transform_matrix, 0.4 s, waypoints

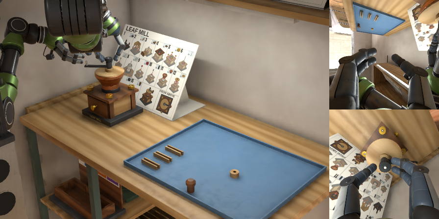R 557 268 235, -2 2 -100, -74 67 3, 32, tips 0 -25 145, 12 24 147, -12 24 147. L 415 231 292, 37 -83 -41, 92 38 6, 33, tips 0 26 146, 12 -25 146, -12 -25 146. Base. Camera -564 -1135 880, 64 64 -44, 70 -72 -3
right matrix: -0.674 -0.738 -0.023 0.557 -0.738 0.674 0.022 0.268 0.000 0.031 -1.000 0.235; gripper: 0.032; thumb: 0.000 -0.025 0.145; index: 0.012 0.024 0.147; middle: -0.012 0.024 0.147
left matrix: -0.108 0.923 0.369 0.415 0.401 0.380 -0.834 0.231 -0.910 0.058 -0.411 0.292; gripper: 0.033; thumb: 0.000 0.026 0.146; index: 0.012 -0.025 0.146; middle: -0.012 -0.025 0.146
base: 0.000 0.000 0.000

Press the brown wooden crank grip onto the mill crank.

right matrix: -0.668 -0.744 -0.024 0.558 -0.744 0.668 0.020 0.270 0.001 0.032 -1.000 0.235; gripper: 0.018; thumb: 0.000 -0.017 0.145; index: 0.012 0.016 0.147; middle: -0.012 0.016 0.147
left matrix: -0.108 0.923 0.369 0.415 0.401 0.380 -0.834 0.231 -0.910 0.057 -0.411 0.292; gripper: 0.034; thumb: 0.000 0.026 0.145
